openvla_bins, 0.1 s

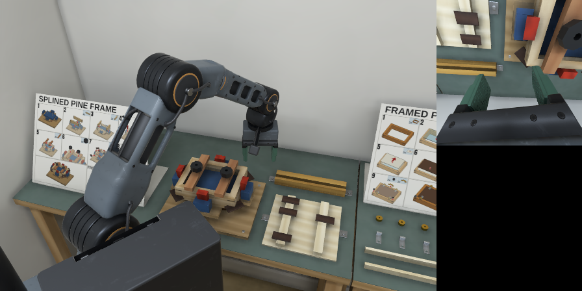R 119 25 1127, 4 79 61, -100 0 7, 70. Base. Camera 882, -4 -79 -61

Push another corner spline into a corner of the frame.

144 138 128 128 136 134 190 128 128 128
